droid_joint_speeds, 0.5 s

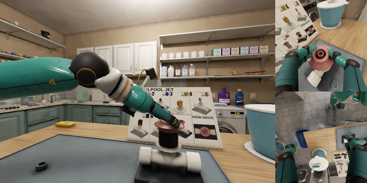R joints -6 146 44 78 144 -113 -62, 321 -301 493, 1 0 -100, 0 100 0, 126, tips 0 -75 146, 12 74 147, -12 74 147. L joints 61 59 -50 118 -131 45 -65, 534 62 174, 63 -59 -50, -74 -66 -16, 35, tips 0 28 146, 12 -18 145, -12 -30 147. Torso joints 486. Base. Head 20 1. Camera 193 31 255, 94 34 -2, 34 -94 0

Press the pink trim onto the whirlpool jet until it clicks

[0.00, 0.00, 0.00, 0.00, 0.00, 0.00, 0.00, 0.00, 0.000, 0.000, 0.000, 0.000, 0.000, 0.000, 0.000, 0.000, 0.000, 0.01, 0.00, 0.00, 0.00, 0.00, 0.01, 0.00, 0.71, 0.000, 0.020, 0.005, 0.000, -0.006, 0.001, 0.000, -0.029, 0.006, 0.000, 0.000, 0.000, 0.000, 0.00, 0.00]
